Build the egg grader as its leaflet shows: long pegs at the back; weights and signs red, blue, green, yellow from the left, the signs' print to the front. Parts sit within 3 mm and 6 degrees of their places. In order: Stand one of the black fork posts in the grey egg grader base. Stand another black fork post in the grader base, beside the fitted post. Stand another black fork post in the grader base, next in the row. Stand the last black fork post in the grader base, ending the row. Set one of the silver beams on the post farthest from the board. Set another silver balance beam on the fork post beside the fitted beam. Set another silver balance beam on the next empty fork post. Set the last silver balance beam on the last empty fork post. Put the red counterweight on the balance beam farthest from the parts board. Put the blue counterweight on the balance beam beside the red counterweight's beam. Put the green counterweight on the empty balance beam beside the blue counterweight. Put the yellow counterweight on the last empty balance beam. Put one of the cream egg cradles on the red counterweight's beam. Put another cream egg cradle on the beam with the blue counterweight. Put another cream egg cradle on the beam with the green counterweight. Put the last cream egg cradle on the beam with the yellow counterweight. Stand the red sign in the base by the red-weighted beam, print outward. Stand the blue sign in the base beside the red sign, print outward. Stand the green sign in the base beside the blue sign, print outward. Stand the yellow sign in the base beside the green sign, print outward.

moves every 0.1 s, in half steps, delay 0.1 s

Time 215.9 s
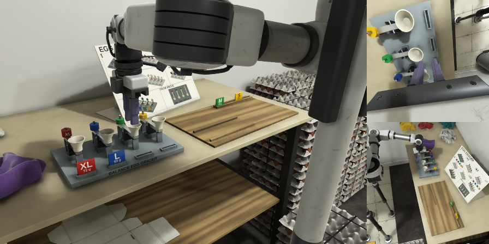C523 R467575432499600500559500420021e501508349

R564504593
R563504595
R563504595
R563506595501498498500
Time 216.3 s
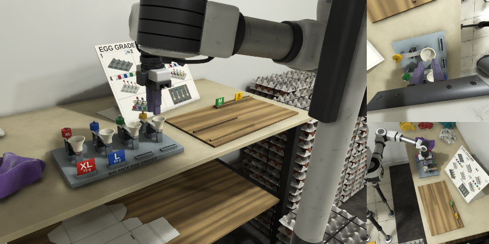C523 R480575451499600499560500420021e494507363

R564504593e476510585
R564504593
R563504595502500501500
R563506595502498501500
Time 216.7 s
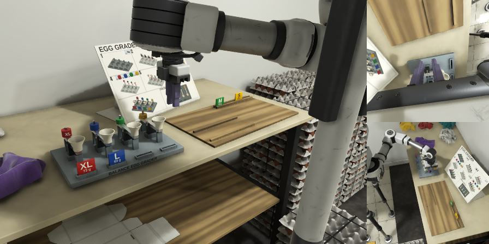C523 R493576470500600499561500421021e489508381

R563506595
R564506593
R563504595
R563504595
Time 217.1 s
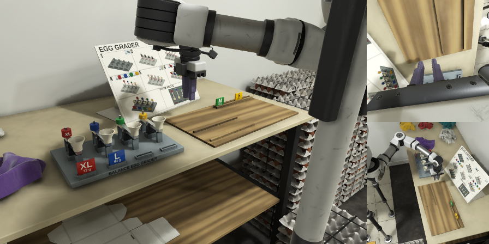C523 R505577490499600500562500421021e488509402

R563504595500498500500
R561506594
R561504594
R562506593503498499500
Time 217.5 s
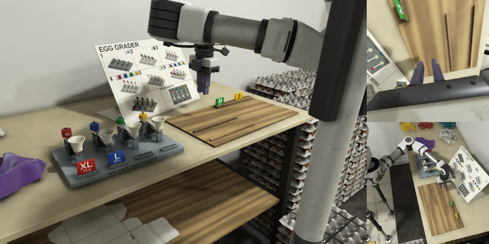C523 R518578509500600499562500422021e493510424

R558508587
R551512577
R543518567
R537524555
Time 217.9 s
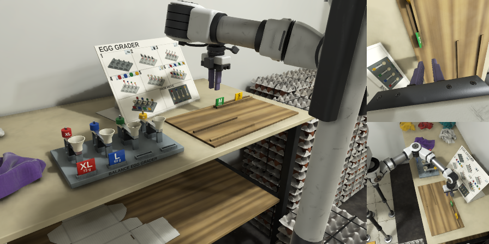C523 R530580527500600500563500422021e501512442

R525530537
R515534522
R505530509
R503520503
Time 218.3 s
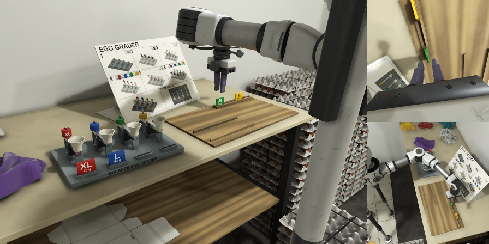C523 R535586535500600500563500422021e507516450

hold
R500504500
hold
hold
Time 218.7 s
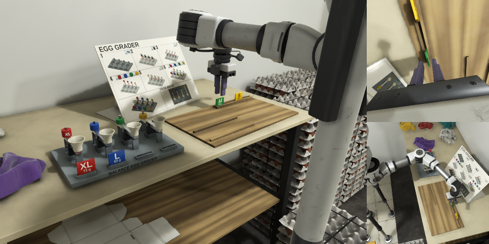C523 R536589536500600500563500422021e507518451

hold
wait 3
R500510500
R501522503
R501534503
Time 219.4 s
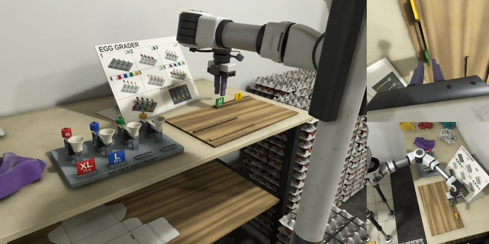C523 R536589536500600500563500422021e507518451

R501538503
R500532500
R500522500
R500512500
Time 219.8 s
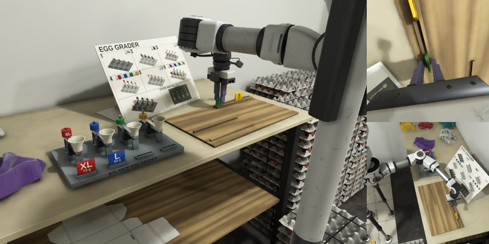C523 R536596536500600500563500422021e508521452

hold
R500500500
R498498499500500500479
hold
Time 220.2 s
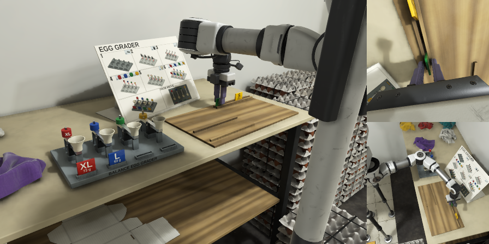C523 R536598536500600500563500422021e508522452

R500500500
hold
hold
hold
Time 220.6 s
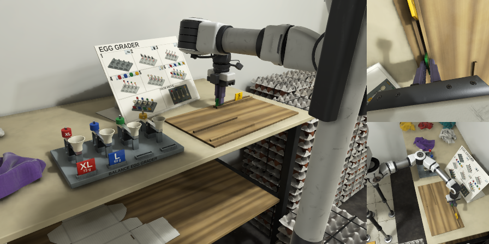C523 R536598536500600500563500422005e508522452

hold
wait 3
R500480500
R497460497
R488434482
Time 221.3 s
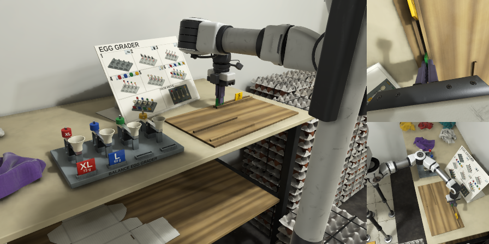C523 R536597536500600500563500422004e508522452

R478426460
R463436436
R452456416
R443476405498502499500
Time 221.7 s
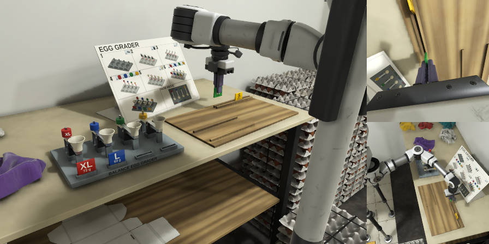C523 R532583529500600501563501422004e502514444

R442484403e455488399
R443490401e460494397
R443490401e467492396
R441490400499502502500e474488395
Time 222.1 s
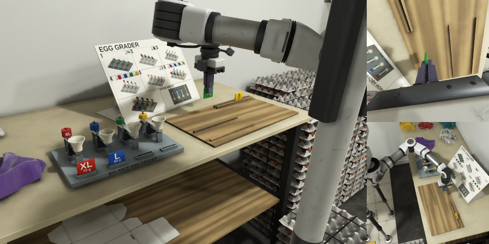C523 R520579510500600501562501422004e493511424

R443490401
R442490403
R442490403498500499500
R442490403498502499500
